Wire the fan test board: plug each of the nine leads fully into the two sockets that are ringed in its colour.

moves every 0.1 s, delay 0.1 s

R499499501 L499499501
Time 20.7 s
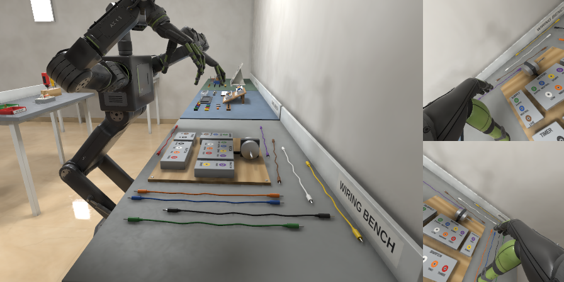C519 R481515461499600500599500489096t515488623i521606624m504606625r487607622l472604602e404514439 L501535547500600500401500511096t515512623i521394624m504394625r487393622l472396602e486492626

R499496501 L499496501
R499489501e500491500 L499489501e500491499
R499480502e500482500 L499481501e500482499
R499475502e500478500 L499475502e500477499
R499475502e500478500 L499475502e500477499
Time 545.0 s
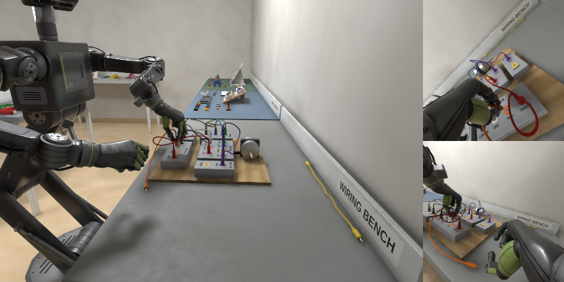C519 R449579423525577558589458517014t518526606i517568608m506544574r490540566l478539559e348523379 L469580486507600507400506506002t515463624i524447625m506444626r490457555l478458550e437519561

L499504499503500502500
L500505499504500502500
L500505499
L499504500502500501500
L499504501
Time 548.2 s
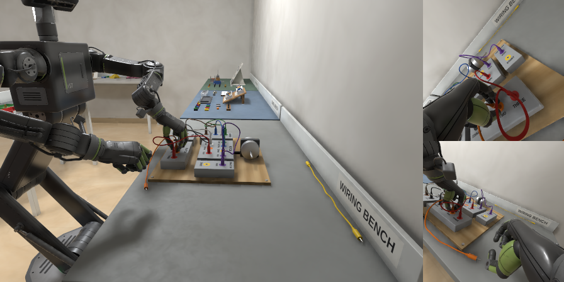C519 R449583425520587545593469521008t518530605i518563606m506543573r490540565l479539559e351518378 L469588485502599514400501507009t515466624i524443625m506441625r490457556l478458551e436524556

R500504506491501504500 Li500494500m500497500r500502506l500501503
R501506507490501505500 L500497500i500499500r500500504l501502503
R501509508488502506500i500501500 L500497499r500500502l501502503
R502510508486502506500 L500496499r500500502l501501504
R502511508484502506500 L499494500i500501500r500500502l500500502
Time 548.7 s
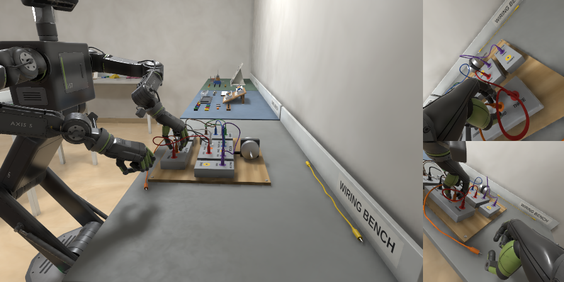C519 R449587429511596525596483524011t518528606i517565608m506543574r490540566l478539560e355523379 L469588485502599514400501507023t515472624i524434625m506434625r490459562l479462557e436523556

R502512508484503507500e517525507 L499490501e501492499
R501513506486502506500 L499483501r500500502l500500501e501489500
R501514504489501504500 L499476501e501487501
R500513503494501502500 L499469501e502482500
R499509502497500501500 L499465501
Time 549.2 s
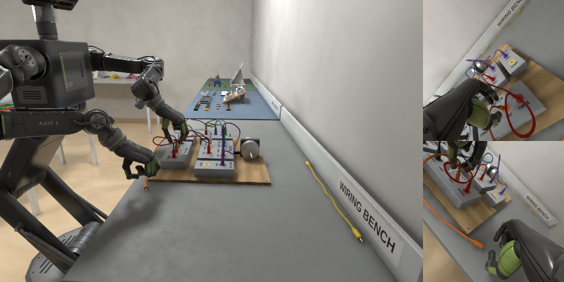C519 R450595431501600501597499523011t518528606i518565608m506543574r490540566l478539560e362535383 L469579485502599514400501507023t515472624i524435625m506434625r490459565l479461560e437519556

R498503501 L498463501
R499498500500500500500 L498461501
L499464501499501501500
R500499501 L500467500497501501500
L500473498493502501500
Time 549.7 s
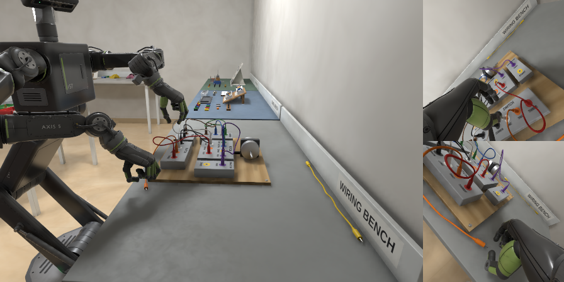C519 R450597430500600500597500523011t518528606i518565608m506543574r490540566l478539560e363538383 L469560485501599512400500507023t515472624i524435625m506434625r490459566l479461560e437509558

L501479496489504502500
L501486494486505503500e501500517
L502491492484505503500e501506518
L502494490483505503500
L502497489483505503500
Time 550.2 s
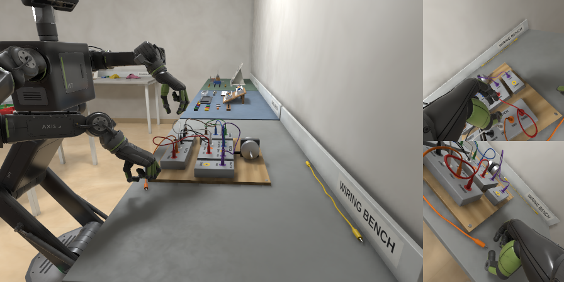C519 R450597431500600500597500523011t518528606i518565608m506543574r490540566l478539560e363537383 L470551480497599489401498515023t515472624i524435625m506434625r490459566l479461560e438508565

L502498489483506503500
L502499488483506502500
L502500488483505502500
L502501489483505503500
L503501489483506503500
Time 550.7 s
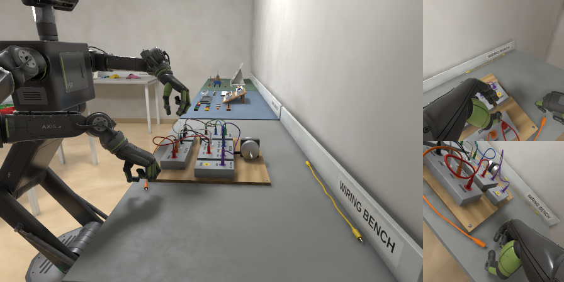C519 R450597431500600500597500523011t518528606i518565608m506543574r490540566l478539560e363537383 L471551472489591459403500526023t515472624i524435625m506434625r490459566l479461560e437518572

R499499501 L503501489483506503500
L503500489484505503500e496518505
L502499489485504502500e497514502
L501499492489503502500e497513501
L500499496493502501500e498509499
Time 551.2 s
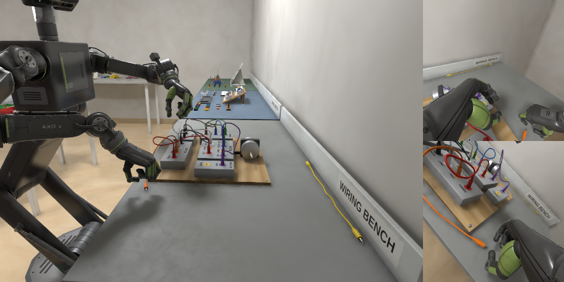C519 R450597431500600500597500523011t518528606i518565608m506543574r490540566l478539560e363537383 L473551464479575437406503535023t515472624i524435625m506434625r490459566l479461560e436528576

L500499499496501501500
hold
hold
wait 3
R499500503
R499503505
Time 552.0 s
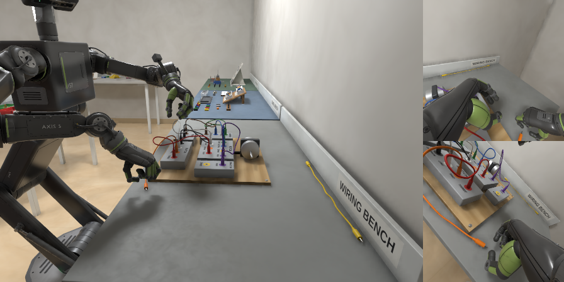C519 R450597431500600500597500523011t518528606i518565608m506543574r490540566l478539560e363537383 L473551463477571433407504536023t515472624i524435625m506434625r490459566l479461560e435531576

R498507508500499500500
R498509509499498500500
R498511509499498500500
R498511507
R498510504500499500500
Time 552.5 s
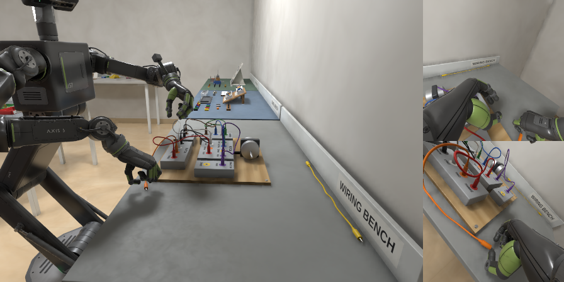C519 R450601434500600500597500525011t518528606i518565608m506543574r490540566l478539560e364541385 L473551463477571434407504536023t515472624i524435625m506434625r490459566l479461560e435531576

R499508503
R500505502
R500502501
hold
hold
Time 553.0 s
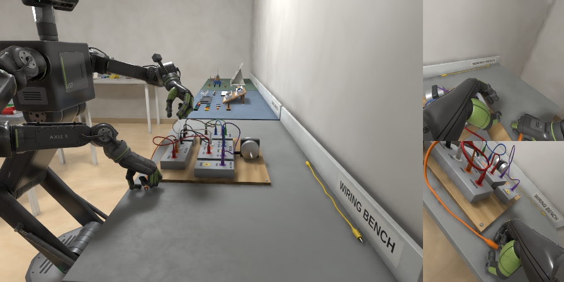C519 R450606435500600500597500526011t518528606i518565608m506543574r490540566l478539560e364543386 L473551463477571434407504536023t515472624i524435625m506434625r490459566l479461560e435531576

hold
Rt500505500i501495500
hold
Ri500495500
R499499501t500502500i500495500
Ri500495500
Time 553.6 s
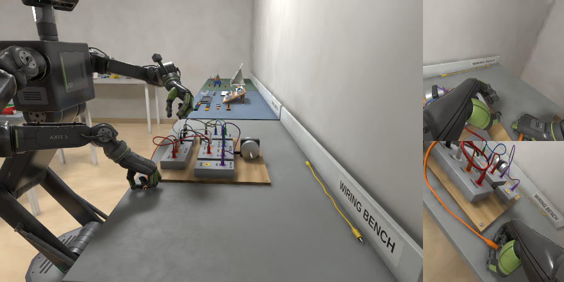C519 R450606435500600500597500526004t518533606i518560608m506543574r490540566l478539560e364543386 L473551463477571434407504536023t515472624i524435625m506434625r490459566l479461560e435531576

Rt500498500i501495500
Ri500499499
Rt501503498i501497498m500500498r500500499l501500499
Rt501508497i501494496m500500497r500500497l501500497
Rt501511495i502491495m500500497
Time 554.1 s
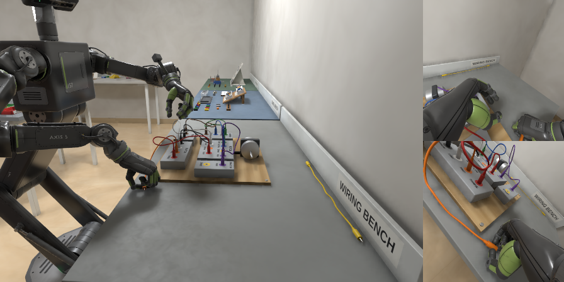C519 R450606435500600500597500526001t518533606i519556607m506543573r490540565l479539559e364543386 L473551463477571434407504536023t515472624i524435625m506434625r490459566l479461560e435531576

R499497501m500500497r500500497l501500497
R499494501i502490495m500500497r500500497l501500497
R499488500m500500497
R500482501m500500497r500500497l500500498
R501478501502501502500m500500497r500500497l500500498
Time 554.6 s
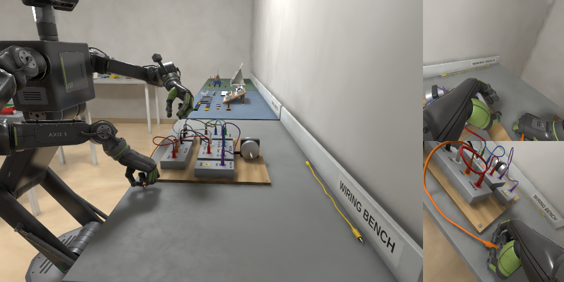C519 R450603435500600500597500526000t518535606i522555608m506544569r490540561l479539555e364542385 L473551463477571434407504536023t515472624i524435625m506434625r490459566l479461560e435531576

R502477501505502506500
R504476501508504509500m500500497r500501498l500501498 L499499500
R506475502510505511500 L498498498
R508475503512505513500 L497496493
R509475504512505513500m500501498r499501499l500501499 L497494486
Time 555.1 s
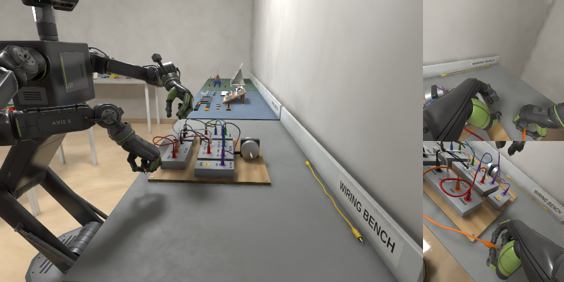C519 R452590436486598513597511521000t518535606i522555608m506544564r491541558l479540552e368539385 L473551462477571433407504536023t515472624i524435625m506434625r490459566l479461560e435531575

R510476504512505513500 L496492479500500499500
R511477505512505513500 L496490474
R512478505512505513500t502509496r500501499l500501500 L495490473
R513479506512505513500 L496493474
R514479506511505512500 L498499480
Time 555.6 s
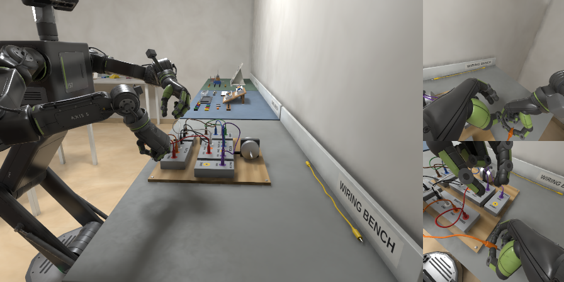C519 R457578439465586537594531517000t518535606i522555608m506545563r490542556l478541551e380540389 L471547449478571434407504536023t515472624i524435625m506434625r490459566l479461560e436529564

R514480507511505512500 L500504490
R513480507512505513500 L501508499
R513480507512505513500 L502510505
R513480507511505512500 L501510507
R511481506510505512500 L501509508
